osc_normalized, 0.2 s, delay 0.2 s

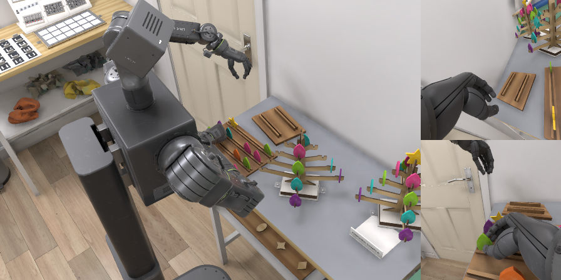R 337 296 45, 6 73 -68, 100 0 8, 14, tips 11 28 104, 17 55 105, 4 55 105, -10 61 102, -23 63 92. L 517 358 182, -2 -21 -98, -81 57 -11, 14, tips 10 -28 104, 18 -55 105, 3 -54 105, -10 -61 102, -23 -63 92. Base. Camera -123 -820 1139, 27 68 -69, 87 -48 -13

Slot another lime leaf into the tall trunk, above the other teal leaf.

[0.000, 0.000, 0.000, 0.000, 0.000, 0.000, 0.95, 0.007, 0.043, 0.001, -0.003, -0.041, -0.003, 0.000, -0.044, 0.000, 0.000, 0.000, 0.000, 0.000, 0.000, 0.000, 0.000, 0.000, 0.000, 0.000, 0.000, 0.000, 0.66, 0.000, 0.000, 0.000, 0.000, 0.000, 0.000, 0.000, 0.000, 0.000, 0.000, 0.000, 0.000, 0.000, 0.000, 0.000, 0.000, 0.000, 0.000]
